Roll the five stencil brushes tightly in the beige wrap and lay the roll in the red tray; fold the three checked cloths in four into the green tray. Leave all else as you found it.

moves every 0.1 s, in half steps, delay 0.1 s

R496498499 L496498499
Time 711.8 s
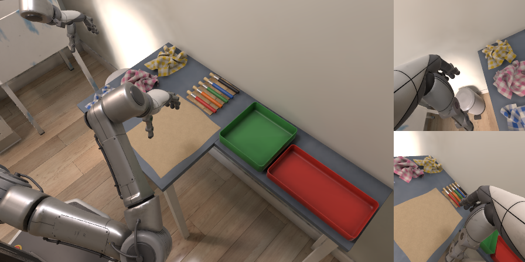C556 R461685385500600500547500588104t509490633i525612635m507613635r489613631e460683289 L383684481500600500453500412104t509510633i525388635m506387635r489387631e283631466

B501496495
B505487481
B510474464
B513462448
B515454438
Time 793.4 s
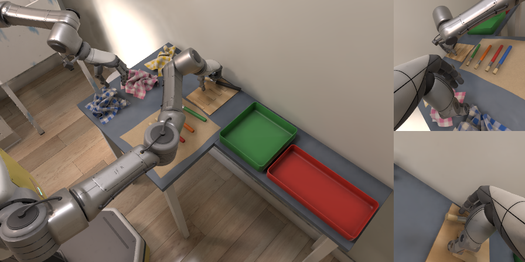C556 R500737470501600501574498567046t511507634i516590635m507547580r489543571e462688363 L411705444503599489403500476044t514479634i525419636m506419636r489419631e303647472

R504496500t501506500i500495500
R504498500t501508500i500496500
R504498500t500501500i500496500r500500499
R504500500t500497500i499500500
R504498500t500499500i500497500
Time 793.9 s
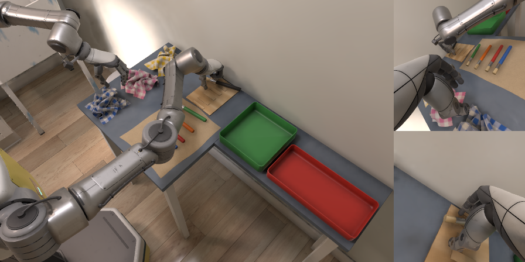C556 R501737470501600501574498567037t512513634i516585635m507547580r489543571e460687365 L411705444503599489403500476044t514479634i525419636m506419636r489419631e303647472

R505498498t501504500i500495500
R505496498500500500500t501509500r500500501
R504498500t502510500i500495500
R504498500t502510500i500495500
R503498499499500502500t501508500
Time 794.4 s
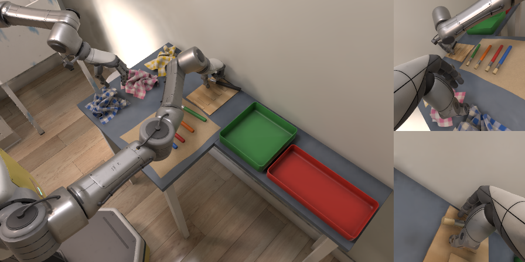C556 R503737471501600501574499567025t514522634i516578635m507547580r489543572e458686367 L411705444503599489403500476044t514479634i525419636m506419636r489419631e303647472

R503498499t501503500i500495500
R504498500t501503500i500495500
R505498498t501504500i500495500
Ri500496500
R501496496r500500499
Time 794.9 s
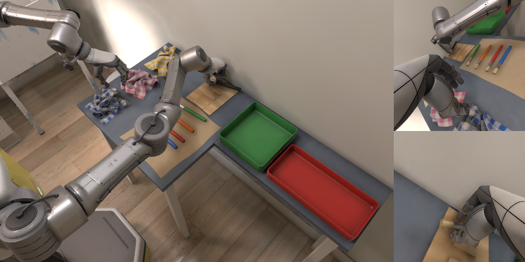C556 R504738472500600500574500567014t515529634i517571635m507547580r489543572e455685370 L411705444503599489403500476044t514479634i525419636m506419636r489419631e303647472

Rt501508498i501492498m500500498r500500498
Rt500501500i499500500m499500500r500500499
Ri499502500r500500501
Ri499504501m500500501r500500501
Rt500499500
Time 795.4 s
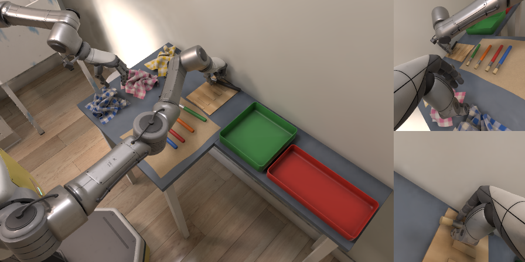C556 R504738472500600500574500567012t515531634i516570635m506548580r489543571e454685370 L411705444503599489403500476044t514479634i525419636m506419636r489419631e303647472

hold
hold
hold
R495498492
R495498490
hold
